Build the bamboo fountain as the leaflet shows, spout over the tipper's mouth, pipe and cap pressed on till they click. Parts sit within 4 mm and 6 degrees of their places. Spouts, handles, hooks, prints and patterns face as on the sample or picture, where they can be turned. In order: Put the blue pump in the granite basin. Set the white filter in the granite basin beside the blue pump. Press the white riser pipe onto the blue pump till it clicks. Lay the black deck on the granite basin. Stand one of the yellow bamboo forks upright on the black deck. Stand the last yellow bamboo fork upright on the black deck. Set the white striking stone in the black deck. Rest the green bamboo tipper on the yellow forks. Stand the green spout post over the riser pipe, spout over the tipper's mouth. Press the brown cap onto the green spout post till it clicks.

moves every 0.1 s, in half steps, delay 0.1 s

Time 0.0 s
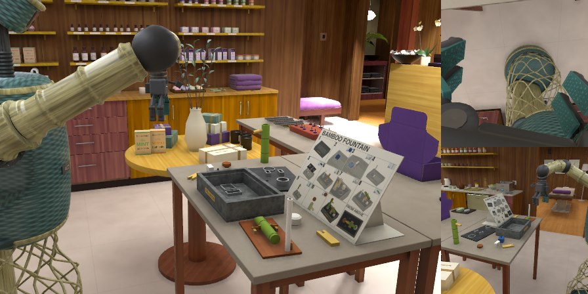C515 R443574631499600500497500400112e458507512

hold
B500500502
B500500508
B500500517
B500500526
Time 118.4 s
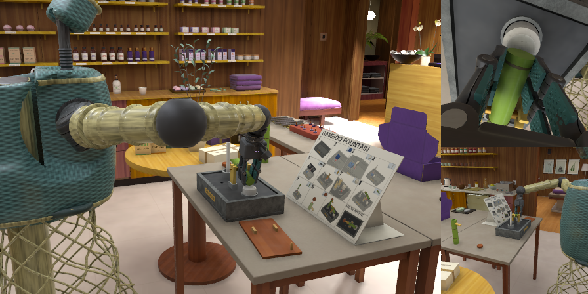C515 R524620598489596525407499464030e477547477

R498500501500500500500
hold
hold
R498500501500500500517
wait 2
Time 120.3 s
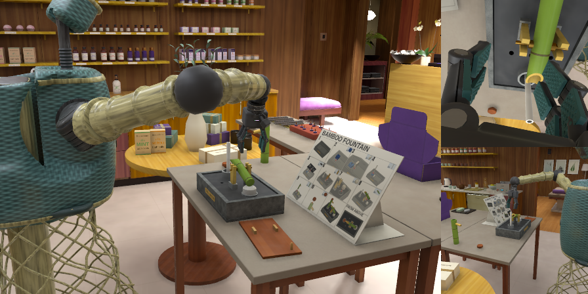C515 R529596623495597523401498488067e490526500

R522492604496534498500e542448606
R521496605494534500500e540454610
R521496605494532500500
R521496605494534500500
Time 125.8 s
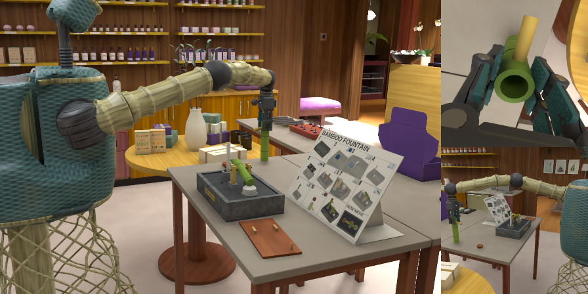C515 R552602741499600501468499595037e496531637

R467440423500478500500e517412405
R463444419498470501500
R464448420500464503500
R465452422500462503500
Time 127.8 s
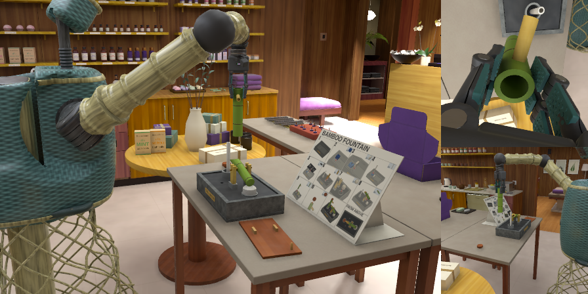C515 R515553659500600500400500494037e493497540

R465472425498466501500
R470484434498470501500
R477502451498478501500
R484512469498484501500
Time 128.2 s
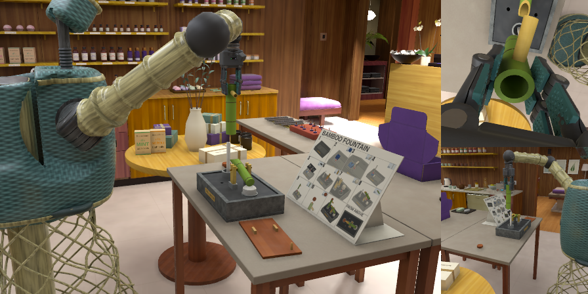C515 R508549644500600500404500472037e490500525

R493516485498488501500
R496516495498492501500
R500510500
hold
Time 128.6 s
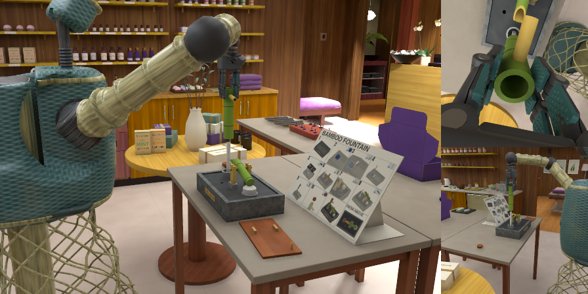C515 R508553642499600499406499467037e490502523

hold
R498498501
R498500501
R498510501
R498524501
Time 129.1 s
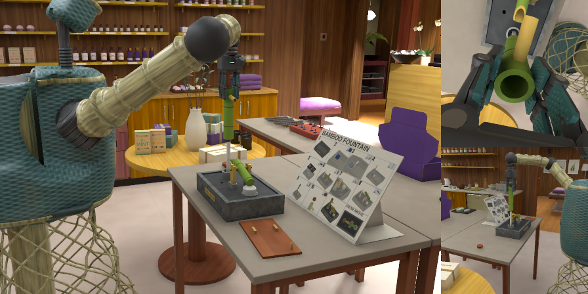C515 R507553642499600499406499467037e491502523

R501546502
R500564500
R500572500
R500572500
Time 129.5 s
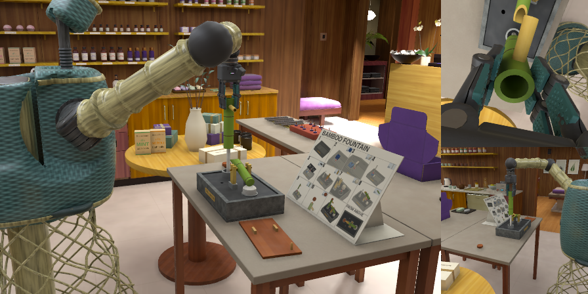C515 R508568642499600499406499467037e493506523

R498570501
R498564501
R498552501
R498536501
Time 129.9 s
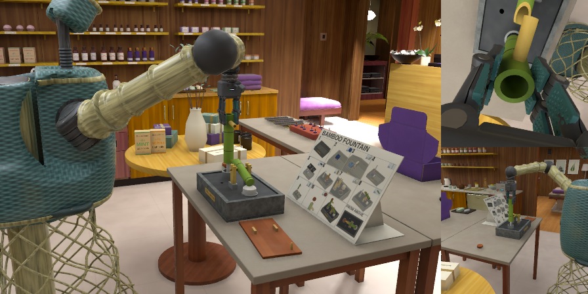C515 R508580642499600499406499467037e496510523

R498524501
R500516500
R500508500
hold
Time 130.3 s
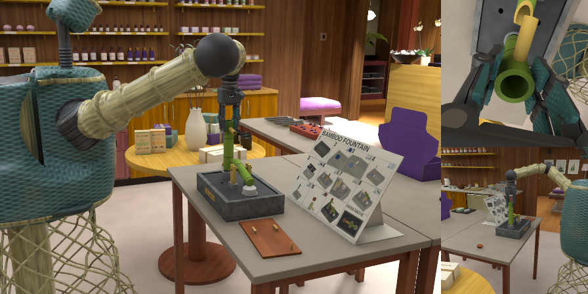C515 R508584642499600499406499467037e496512523

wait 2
R498502501
R497506500
R499510498
R500510500
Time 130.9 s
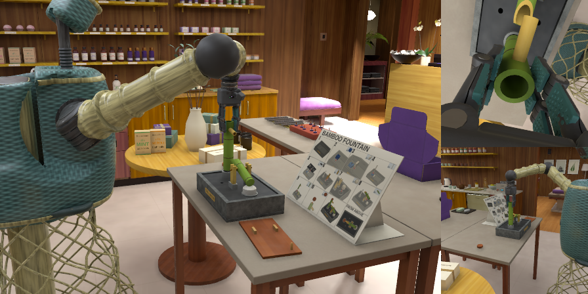C515 R507585642499600499406499467037e497512523

R498510501
R498508501e504510499
R500508500
R500510500
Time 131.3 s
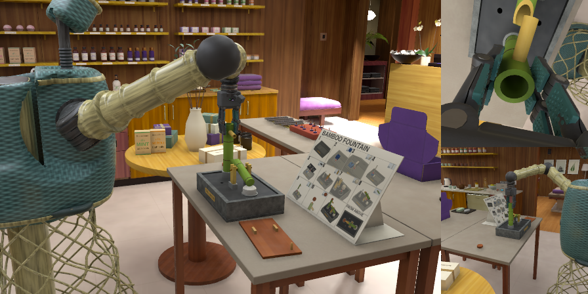C515 R507587642499600499406499467037e497514523

R498510501
R498510501
R498510501
R499510498
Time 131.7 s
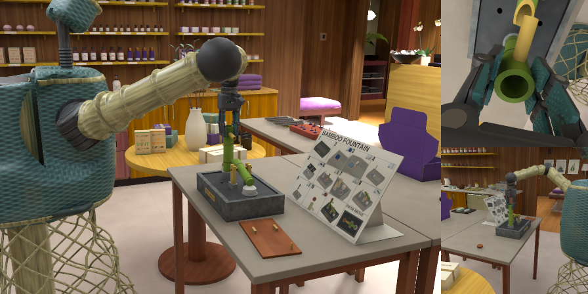C515 R507590642499600499406499467037e498515523

R500508500
R500508500
R498510501
R498510501
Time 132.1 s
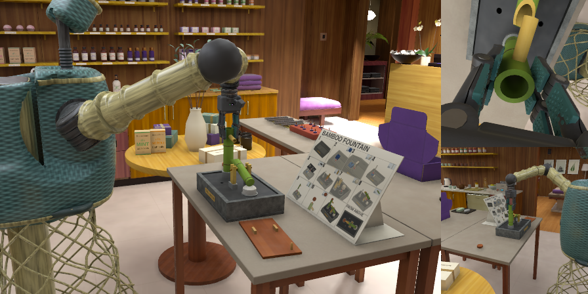C515 R507591642499600499406499467037e498516524

R500508500
R500512500
hold
R500500500
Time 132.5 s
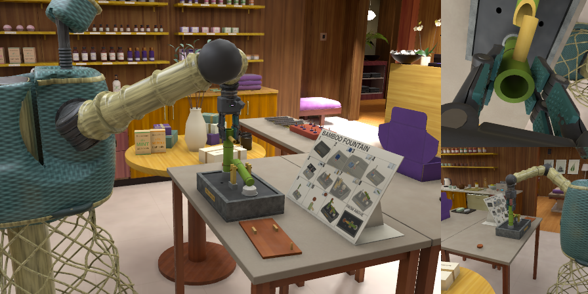C515 R507592642499600499406499467036e498516523

hold
hold
hold
hold
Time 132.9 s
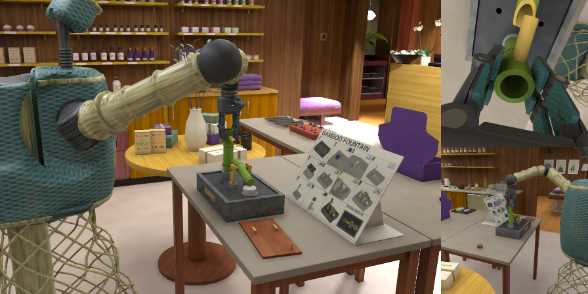C515 R507592642499600499406499467036e498516523

hold
R498500501500500500518
hold
hold
hold
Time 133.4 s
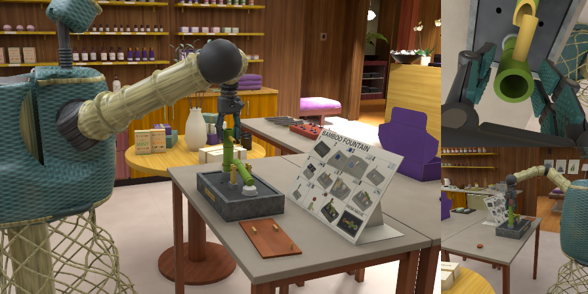C515 R507592642499600499406499467055e498516523

hold
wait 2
R500480500500500500515
R498460504
R490452522
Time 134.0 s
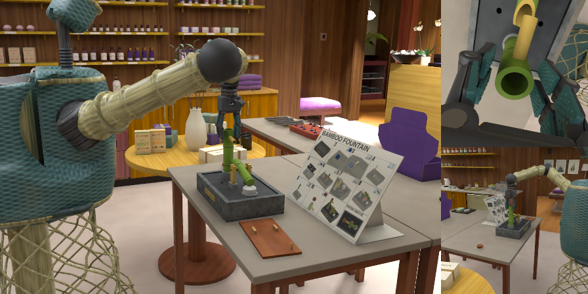C515 R508588642499600499406499467068e497514523

R479464544
R473500570498498501500
R466534584498496501500
R463552589500496500500
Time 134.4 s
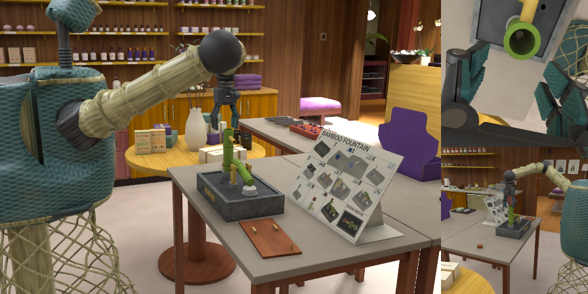C515 R502587655499600498406498465070e500509537

R464556588502496499500
R473558589502496499500e527516597
R482560591503496500500
R492560593501494502500
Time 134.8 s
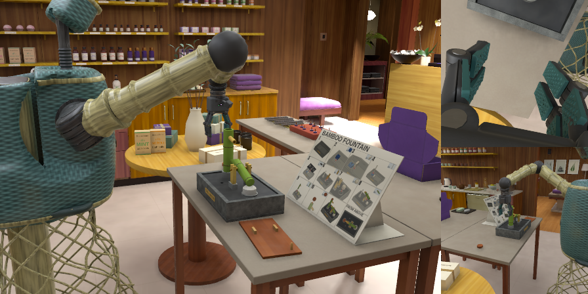C515 R496601677499600499407498462070e506512559

R499558592
R505560593502496499500
R512560592502494499500
R519560591
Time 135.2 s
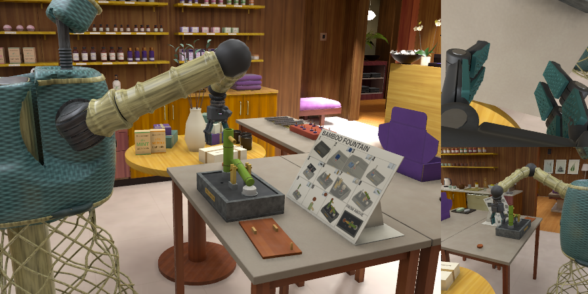C515 R497612694499600498409498459070e509518581

R524560590502496499500
R526558590503494497500
R529556588
R529552578503496500500
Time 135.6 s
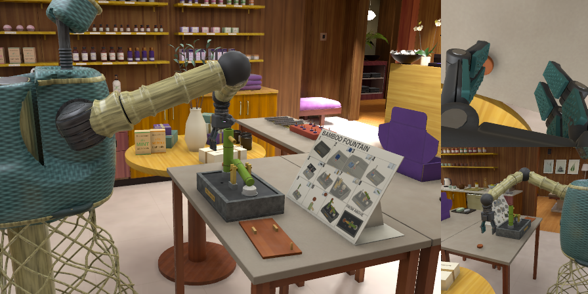C515 R502624714499600499410499456070e510528600

R526546567
R521534550502498499500
R514522532
R509510516502498499500
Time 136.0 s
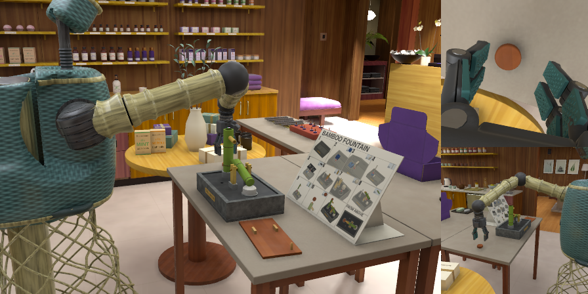C515 R506632725499600499411498454070e509535611

R504502505
R500500500502500499500
hold
R500502500
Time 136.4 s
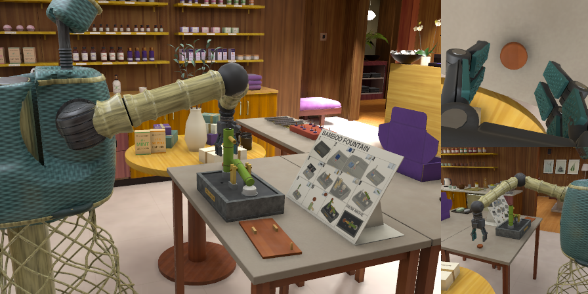C515 R506633726499600500411499454070e509536612

R502510499
R503522497
R502538496
R502548499
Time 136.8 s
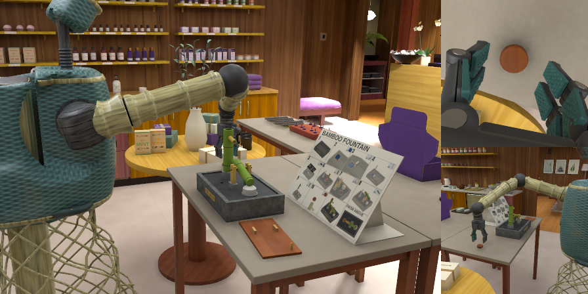C515 R507639725499600499411499454070e509538612

R502546499
R500538500
R499530498
R498520501
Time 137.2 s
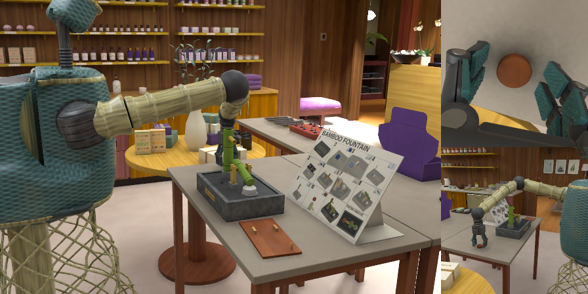C515 R507646725499600499411499454070e510543613

R498508501
hold
R500500500
hold
hold
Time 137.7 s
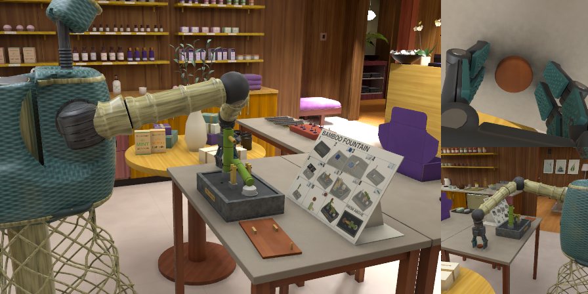C515 R507647725499600500411499454070e510544614

hold
R499500498500500500460
R499500498500500500460
R500500500500500500460
R500498500500500500479
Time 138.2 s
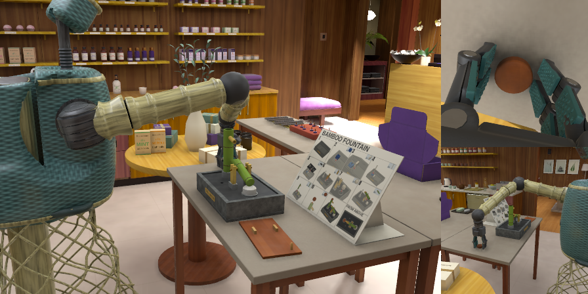C515 R507647725499600500411499454041e510544613

hold
hold
R498500501
hold
hold
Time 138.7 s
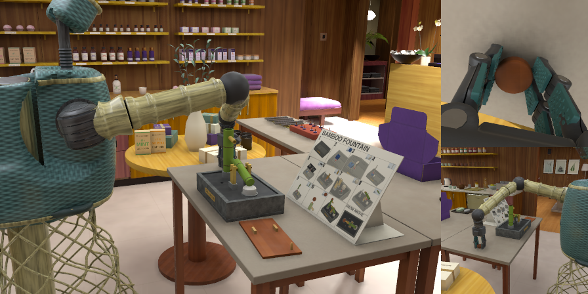C515 R507647725499600500411499454041e510544614

hold
R500484500
R500464500
R499434493
R498414486
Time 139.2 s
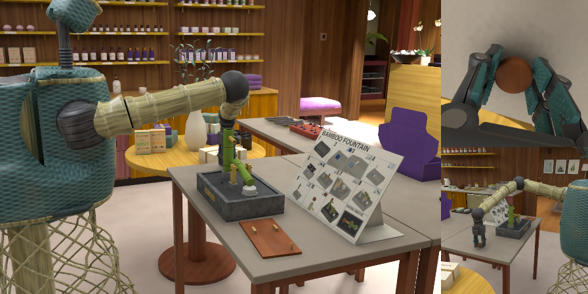C515 R507642725499600500411499454041e510539612

R501404473500502500500
R500402463498504501500
R500404448498504501500
R500412438498504501500
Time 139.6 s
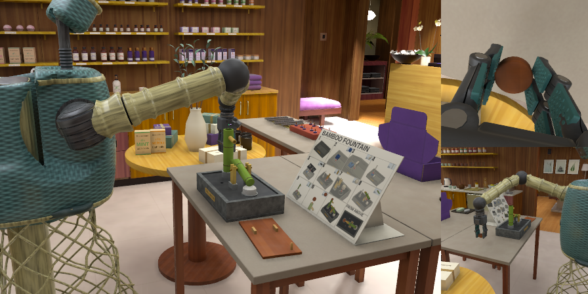C515 R507619717499600500410499456041e509527601

R501420426500504500500
R500428419498504501500
R500434413498504501500
R500440411498504501500
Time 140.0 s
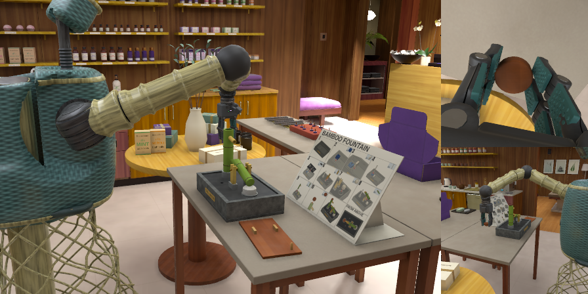C515 R507605702499600500409499458041e509517582

R501442408498504501500
R499444406498504501500
R499444409498504501500
R499444409498504501500
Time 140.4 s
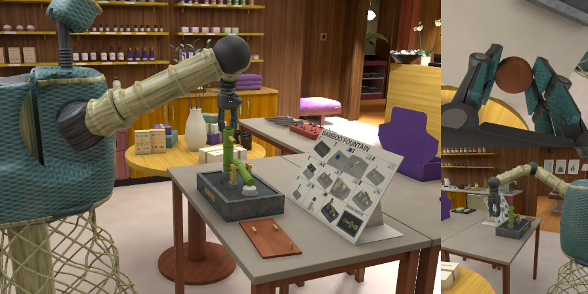C515 R507592683499600500408499461041e506511561

R499444406498504501500
R499446406
R501448405498504501500
R501452405
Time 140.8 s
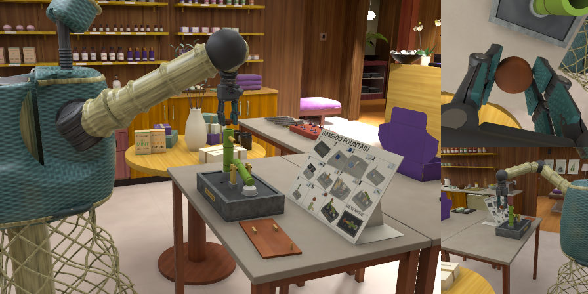C515 R507580663499600501407499463041e500508540

R500466413498504501500
R501480426
R500498448497502500500e489516449
R500512466
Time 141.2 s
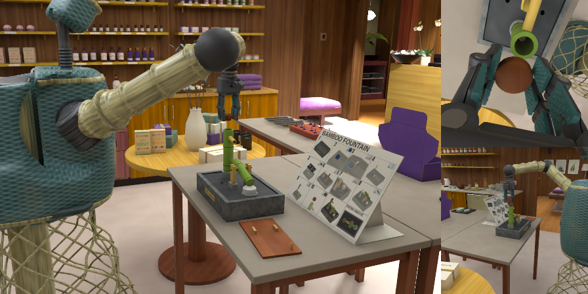C515 R507574645499600501406499465041e495510524

R501520483
R500516494
R500510500500502500500
hold
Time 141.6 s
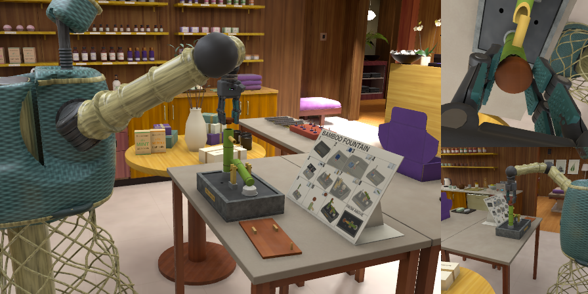C515 R507577642499600500406499466041e496512522

hold
hold
hold
R498504501
R500508500
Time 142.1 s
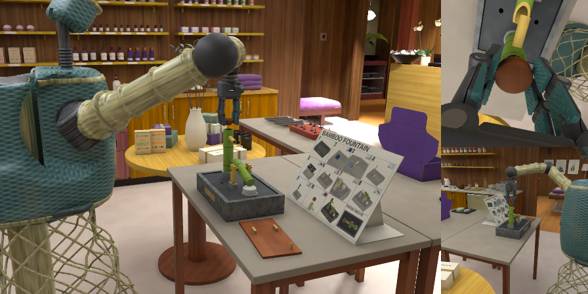C515 R507578642499600500406499466041e496512522

R500512500
R500512500
R498510501
R498508501
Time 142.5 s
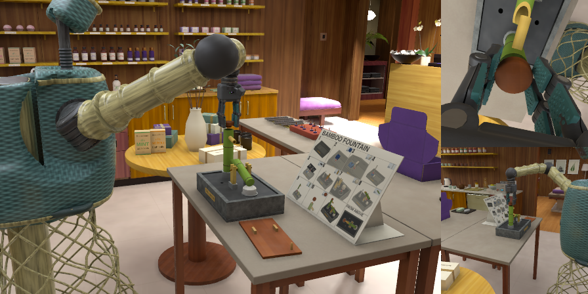C515 R507580642499600500406499466041e496513522

R498510501
R500510500
R501510502
R500510503
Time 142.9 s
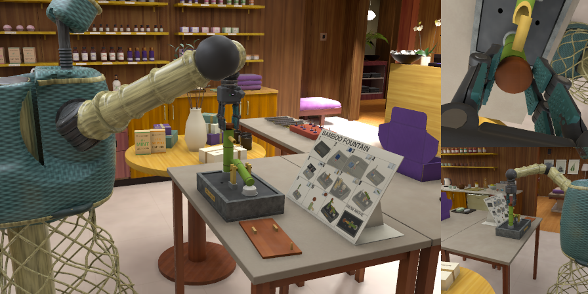C515 R507583642499600500406499466041e497513522

R498510501
R498508501
hold
hold
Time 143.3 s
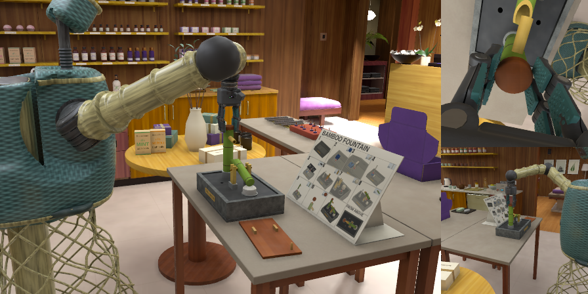C515 R507584642499600500406499466041e497514522

R500506500
R500510500
R500514500
R500518500
R500520500
R500524500
